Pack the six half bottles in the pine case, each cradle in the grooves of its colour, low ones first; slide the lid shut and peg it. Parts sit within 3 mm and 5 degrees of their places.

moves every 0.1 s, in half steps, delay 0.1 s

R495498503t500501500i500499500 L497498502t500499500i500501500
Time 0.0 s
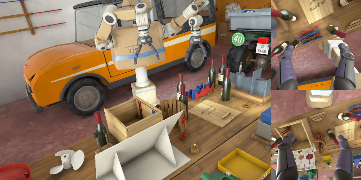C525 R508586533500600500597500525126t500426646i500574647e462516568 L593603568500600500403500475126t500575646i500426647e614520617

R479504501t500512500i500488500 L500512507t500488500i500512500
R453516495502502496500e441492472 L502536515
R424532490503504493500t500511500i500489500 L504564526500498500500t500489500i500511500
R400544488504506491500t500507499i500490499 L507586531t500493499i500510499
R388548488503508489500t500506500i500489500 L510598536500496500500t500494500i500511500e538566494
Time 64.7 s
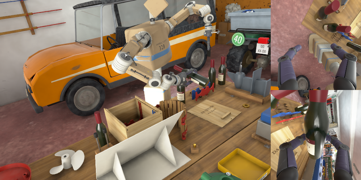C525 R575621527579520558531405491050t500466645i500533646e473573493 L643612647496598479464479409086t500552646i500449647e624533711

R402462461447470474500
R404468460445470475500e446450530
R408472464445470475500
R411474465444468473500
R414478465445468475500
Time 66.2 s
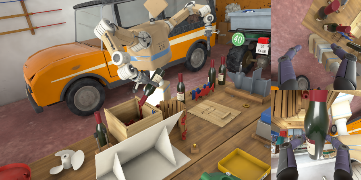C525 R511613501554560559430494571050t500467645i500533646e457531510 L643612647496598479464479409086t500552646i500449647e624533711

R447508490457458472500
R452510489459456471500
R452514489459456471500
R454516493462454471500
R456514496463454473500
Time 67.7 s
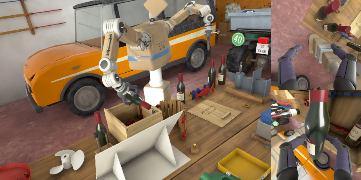C525 R483629496538576553433562459050t500467645i500534646e471529503 L643612647496598479464479409086t500552646i500449647e624533711

hold
hold
hold
R500494504499500498500
hold
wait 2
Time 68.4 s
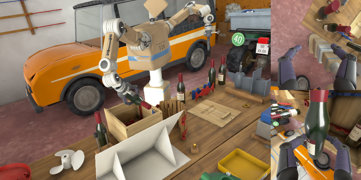C525 R483630496538576552433562459050t500467645i500534646e470529503 L643612647496598479464479409086t500552646i500449647e624533711

R500506504
R501522506
R501540506498500501500
R502554503
R502566503
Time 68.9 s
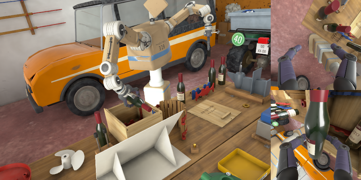C525 R483635496538576552433562458050t500467645i500534646e470533501 L643612647496598479464479409086t500552646i500449647e624533711

R502570503
R500568504
R500568504
R500560504
R503552505
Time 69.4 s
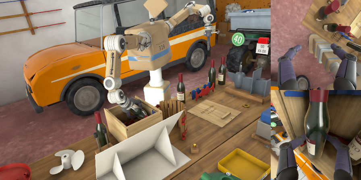C525 R484656497538576552433562458050t500467645i500534646e469550496 L643612647496598479464479409086t500552646i500449647e624533711

R507542508
R509530507
R506522506
R503518505
R502516503
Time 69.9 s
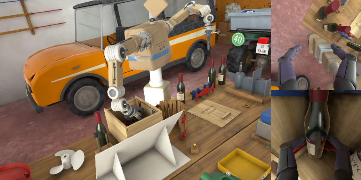C525 R486668498538577552433561458050t500467645i500534646e467561495 L643612647496598479464479409086t500552646i500449647e624533711

R501514502
hold
R498498501
hold
hold
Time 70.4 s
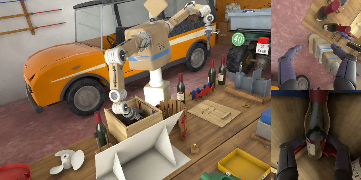C525 R487672498538577552433561458050t500467645i500534646e466564495 L643612647496598479464479409086t500552646i500449647e624533711

R498498501t500518496i500472492
Rt500499500i500499500
R497498502t500498500i500502500
Rt500497500i500504500
Rt500498500i500504500
hold
